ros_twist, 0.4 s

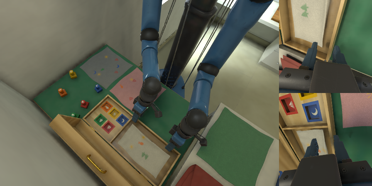R 553 97 83, 35 0 -94, -94 1 -35, 40. L 557 305 82, 35 -1 -94, -94 1 -35, 40. Base. Camera 757 223 804, -39 -25 -89, -63 78 6

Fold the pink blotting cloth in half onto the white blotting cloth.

right_twist: {linear: {x: -0.136, y: -0.185, z: -0.015}, angular: {x: 0.01, y: 0.30, z: -0.03}}
right_gripper: {position: 0.040}
left_twist: {linear: {x: -0.129, y: -0.186, z: -0.015}, angular: {x: 0.01, y: 0.30, z: -0.04}}
left_gripper: {position: 0.040}
cmd_vel: {linear: {x: 0.000, y: 0.000}, angular: {z: 0.000}}
